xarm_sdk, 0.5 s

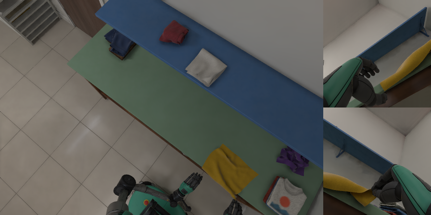R 504 -230 29, 98 14 -14, 14 2 99, 0, tips 13 42 124, 20 48 125, 4 48 125, -13 47 121, -28 49 109. L 491 1 -13, 98 -9 -16, -16 3 -99, 57, tips 15 -11 125, 21 -83 126, 4 -83 125, -13 -83 121, -27 -84 109. Base. Camera 439 242 1219, 21 17 -96, 61 -80 0
right.set_servo_cartesian([503.8, -229.9, 28.6, 97.9, 0.1, 98.2])
right.set_gripper_position(0)
right.move_thumb(12.9, 42.0, 124.2)
right.move_index(20.0, 48.1, 124.8)
right.move_middle(4.2, 47.7, 125.3)
right.move_ring(-12.7, 46.5, 121.1)
right.move_little(-27.9, 49.4, 109.5)
left.set_servo_cartesian([490.5, 0.6, -12.8, -99.3, 0.6, -95.3])
left.set_gripper_position(503)
left.move_thumb(15.1, -11.0, 124.5)
left.move_index(21.0, -82.9, 125.8)
left.move_middle(3.8, -82.7, 125.2)
left.move_ring(-12.8, -82.7, 121.2)
left.move_little(-27.4, -84.5, 108.7)
base.move(0.0, 0.0, 0.0)

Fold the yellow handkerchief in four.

right.set_servo_cartesian([491.0, -232.6, 36.7, 97.8, 0.0, 98.2])
right.move_thumb(17.3, 59.8, 116.9)
right.move_index(19.5, 37.2, 120.3)
right.move_middle(4.6, 43.3, 122.7)
right.move_ring(-12.7, 46.5, 121.2)
right.move_little(-27.8, 49.8, 109.4)
left.set_servo_cartesian([490.6, 0.7, -12.8, -99.3, 0.6, -95.3])
left.set_gripper_position(502)
left.move_index(21.1, -83.4, 125.8)
left.move_middle(3.7, -83.2, 125.3)
left.move_ring(-12.8, -82.5, 121.2)
left.move_little(-27.0, -83.8, 108.7)
